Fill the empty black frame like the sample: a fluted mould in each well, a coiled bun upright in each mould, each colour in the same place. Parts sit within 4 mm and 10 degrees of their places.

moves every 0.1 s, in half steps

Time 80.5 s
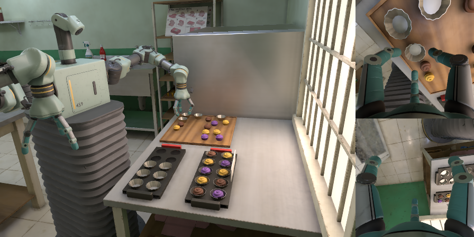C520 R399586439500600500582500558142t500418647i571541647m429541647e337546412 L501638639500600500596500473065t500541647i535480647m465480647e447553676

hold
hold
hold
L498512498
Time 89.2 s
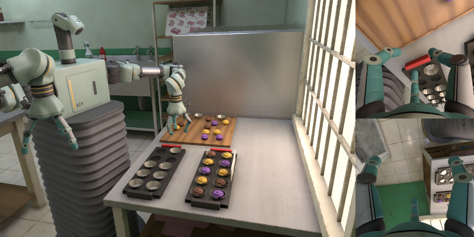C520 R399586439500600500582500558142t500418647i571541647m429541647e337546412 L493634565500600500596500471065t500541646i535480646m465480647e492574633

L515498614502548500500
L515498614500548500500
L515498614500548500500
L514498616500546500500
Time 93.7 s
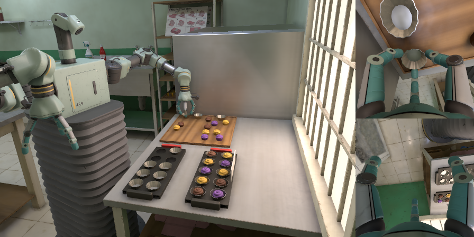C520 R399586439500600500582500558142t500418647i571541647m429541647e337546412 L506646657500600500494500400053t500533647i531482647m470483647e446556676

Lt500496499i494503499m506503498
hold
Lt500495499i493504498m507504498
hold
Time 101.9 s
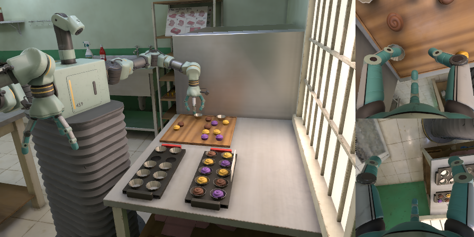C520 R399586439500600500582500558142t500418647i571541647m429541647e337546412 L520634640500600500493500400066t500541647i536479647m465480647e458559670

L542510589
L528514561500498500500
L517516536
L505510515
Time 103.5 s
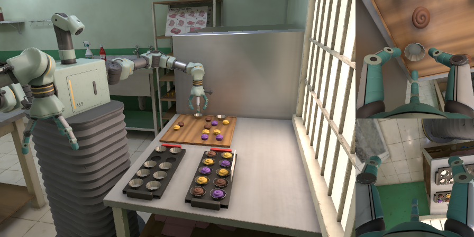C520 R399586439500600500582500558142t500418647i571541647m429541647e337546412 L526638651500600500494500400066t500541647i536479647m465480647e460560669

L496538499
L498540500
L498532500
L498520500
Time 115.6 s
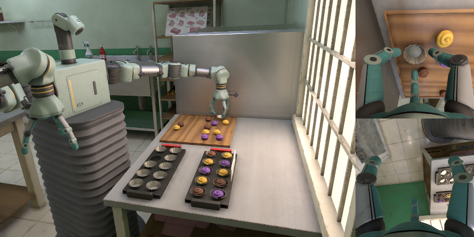C520 R399586439500600500582500558142t500418647i571541647m429541647e337546412 L559642639500600500522500402065t500541647i535479646m465480647e489572639

L498530500
L498520500
hold
L496500499
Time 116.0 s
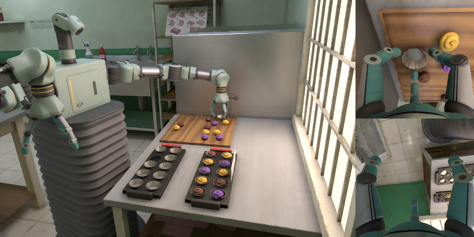C520 R399586439500600500582500558142t500418647i571541647m429541647e337546412 L559646639500600500522500402065t500541647i535479646m465480647e490575638

hold
Lt500496500i497502500m504502500
Lt500495500i492505500m504503500
Lt500495500i496503500m505503500
Lt500495500i496503500m505503500
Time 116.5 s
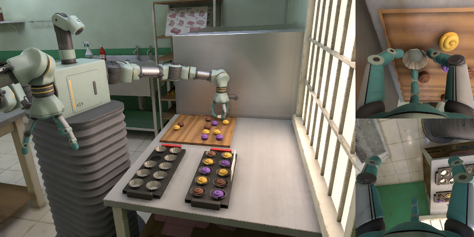C520 R399586439500600500582500558142t500418647i571541647m429541647e337546412 L559646639500600500522500402055t500536647i530483647m469482647e489575638

Lt500495500i497502500m505503500
Lt500497499i496502499m503502499
Lt500496498i493503498m506504498
hold
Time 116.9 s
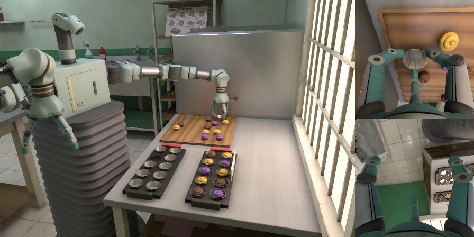C520 R399586439500600500582500558142t500418647i571541647m429541647e337546412 L559646639500600500522500402053t500535646i529483646m470483647e489575638

Lt500496499i494503498
Lm505503498
hold
hold
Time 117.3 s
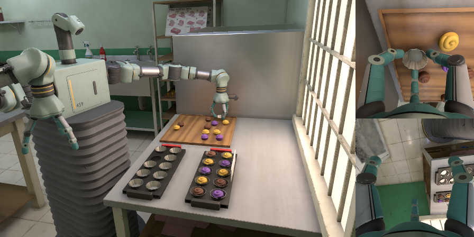C520 R399586439500600500582500558142t500418647i571541647m429541647e337546412 L559646639500600500522500402053t500535646i529483646m470483646e489575638

L496482499
L497468497
L490444492
L478434479
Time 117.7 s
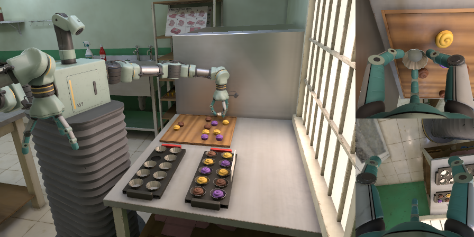C520 R399586439500600500582500558142t500418647i571541647m429541647e337546412 L559641638500600500522500402053t500535646i529483646m470483646e489573639

L457440452500498500500
L438458427
L422478406
L413488398
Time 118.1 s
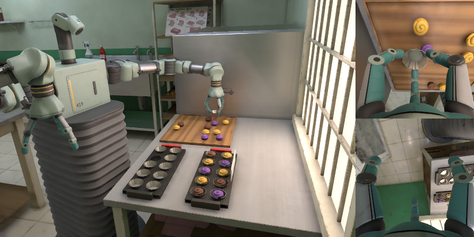C520 R399586439500600500582500558142t500418647i571541647m429541647e337546412 L548634625500600501523501403053t500535646i529483646m470483646e483568649

L410494393500498502500
L410496393
L410498393
L410498393498498500500
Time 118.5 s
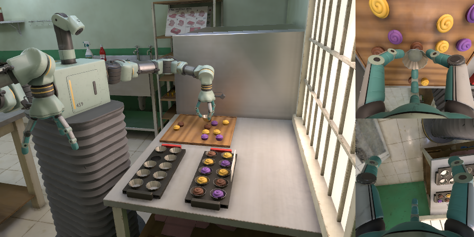C520 R399586439500600500582500558142t500418647i571541647m429541647e337546412 L533634606500600501524501403053t500535646i529483646m470483646e480568652

L412498393
L412498395
L412498395500498502500
L412498395
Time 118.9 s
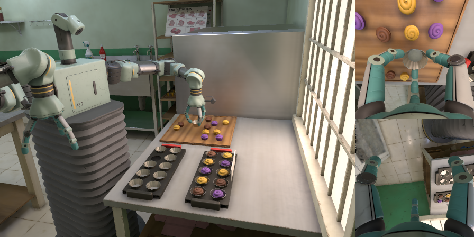C520 R399586439500600500582500558142t500418647i571541647m429541647e337546412 L517634587500600501525501403053t500535646i529483646m470483646e482570649

L412496395
L412496395498498502500e540516439
L412496395e544514430
L412498395500498500500e547520416
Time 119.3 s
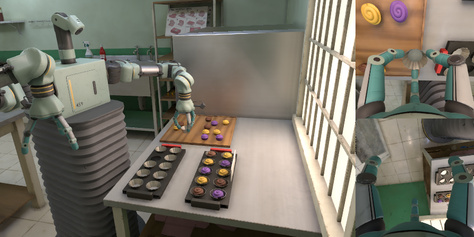C520 R399586439500600500582500558142t500418647i571541647m429541647e337546412 L502634568500600500526500403053t500535646i529483646m470483646e489573639

L412500395500498500500
L412498395
L412498395
L412498395500498500500
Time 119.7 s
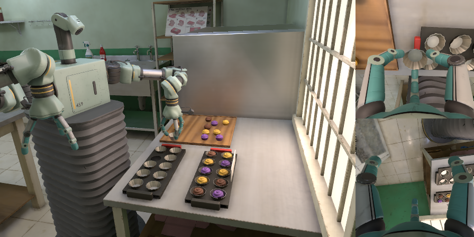C520 R399586439500600500582500558142t500418647i571541647m429541647e337546412 L486634549500600500527500404053t500535646i529483646m470483646e497578621

L412498395
L413498398500498502500
L422504408
L433510422498498502500
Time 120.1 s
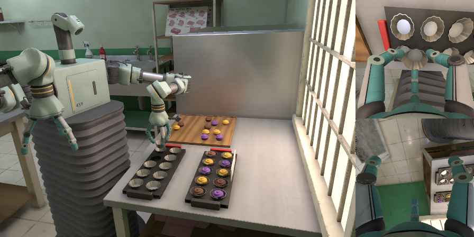C520 R399586439500600500582500558142t500418647i571541647m429541647e337546412 L472634531500600501528501404053t500535646i529483646m470483646e501582597

L452516447
L468518467
L485512485
L493506496500500500500
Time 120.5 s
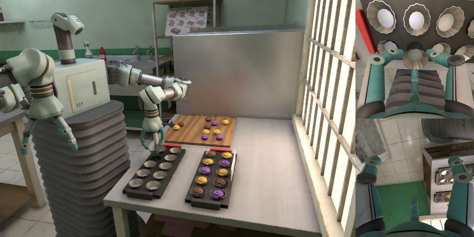C520 R399586439500600500582500558142t500418647i571541647m429541647e337546412 L466637525500600500528500404053t500535646i529483646m470483646e500586586

hold
Li496503499
hold
hold
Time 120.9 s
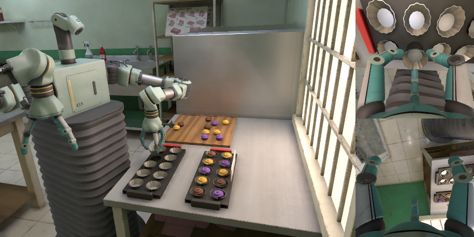C520 R399586439500600500582500558142t500418647i571541647m429541647e337546412 L466637525500600500528500404053t500535646i530484646m470483646e500586586

hold
L502498502
L503498505
hold
hold
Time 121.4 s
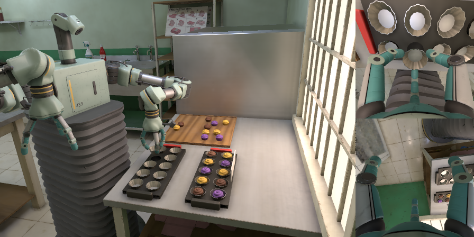C520 R399586439500600500582500558142t500418647i571541647m429541647e337546412 L467637525500600500528500404053t500535646i530484646m470483646e500586586

L499498504
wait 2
L500514502
L498530502
L497544503
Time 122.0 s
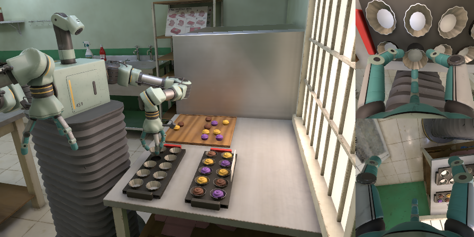C520 R399586439500600500582500558142t500418647i571541647m429541647e337546412 L466640525500600500528500404053t500535646i530484646m470483646e499587587

L500546502
L499536504
L500524502t500497499i496502499m503502499
Lt500499500i499501500m501501500
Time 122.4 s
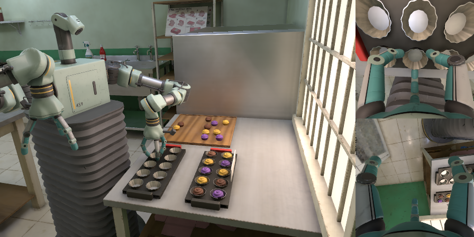C520 R399586439500600500582500558142t500418647i571541647m429541647e337546412 L466647525500600500528500404053t500535646i530484646m470483646e498591588

Lt500501500i501500500m499500500
Lt500502500i502499500m498499500
Lt500503500i502499500m498499500
hold
Lt500501500i502499500m499499500
Li502498500m499499500
hold
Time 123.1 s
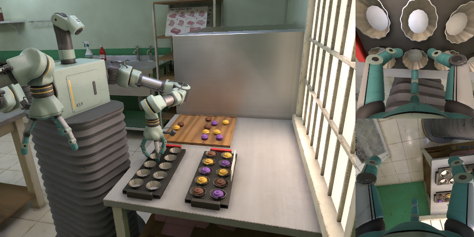C520 R399586439500600500582500558142t500418647i571541647m429541647e337546412 L466648525500600500528500404060t500539646i533481646m467481646e498592588

hold
L500486502
L502472502t500496500i496502500m503502500
L505448505t500495500m504502500
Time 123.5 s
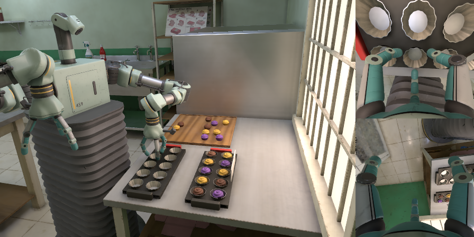C520 R399586439500600500582500558142t500418647i571541647m429541647e337546412 L467645525500600500528500404057t500537646i532482646m468482646e498591587

L512434513t500495500i496502500m504502500
L540434535i497502499m503502499
L568450557t500496499i494503499m506503499e510460580
L590470575t500499500i498501500m501501500
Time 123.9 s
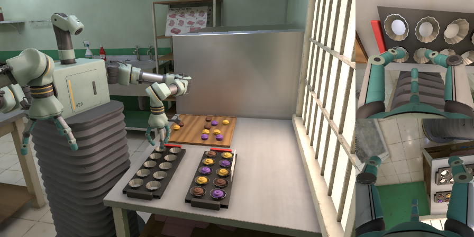C520 R399586439500600500582500558142t500418647i571541647m429541647e337546412 L474635531500600500528500404046t500532646i527484646m473484646e501583594

L597486580t500501500i501500501m499500501
L599494581
L597498580
L597498580
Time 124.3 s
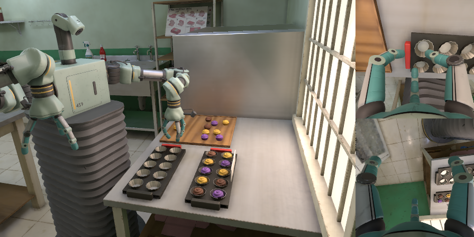C520 R399586439500600500582500558142t500418647i571541647m429541647e337546412 L492634545500600500528500404049t500533646i528484647m472484647e499578613

L597498580
L599498581
L597498580
L597498580
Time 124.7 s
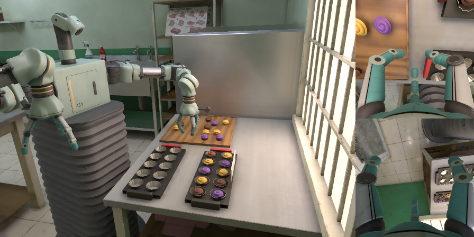C520 R399586439500600500582500558142t500418647i571541647m429541647e337546412 L510634560499600500528500404049t500533646i529484647m472484647e495574627

L596500578
L585506569
L569512558
L547516541
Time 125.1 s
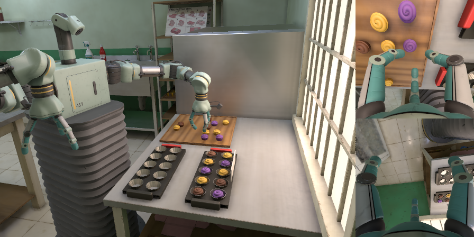C520 R399586439500600500582500558142t500418647i571541647m429541647e337546412 L525635571499600500528500404050t500533646i529484647m472484647e492572633

L528516524
L512510511
hold
hold
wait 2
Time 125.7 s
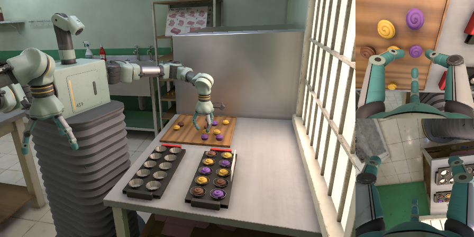C520 R399586439500600500582500558142t500418647i571541647m429541647e337546412 L528638574500600500528500404050t500533646i529484647m472484647e492573634

hold
L496498499
hold
L497496497
L496496499
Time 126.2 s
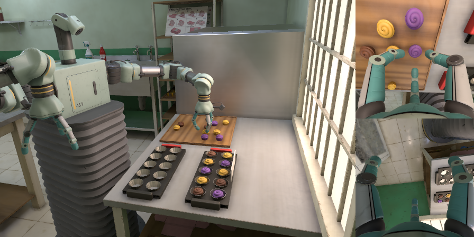C520 R399586439500600500582500558142t500418647i571541647m429541647e337546412 L528638573500600500528500404050t500533646i529484647m472484647e492573634

hold
L498498502
hold
L500506502
L498518502
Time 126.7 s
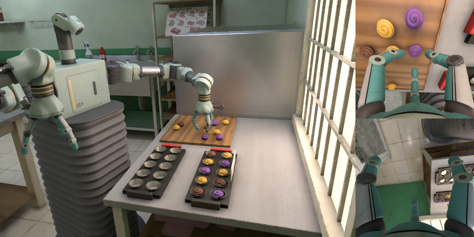C520 R399586439500600500582500558142t500418647i571541647m429541647e337546412 L528638573500600500528500404050t500533646i529484647m472484647e492573634

L498532502
L498542502
L498540502
L498528502
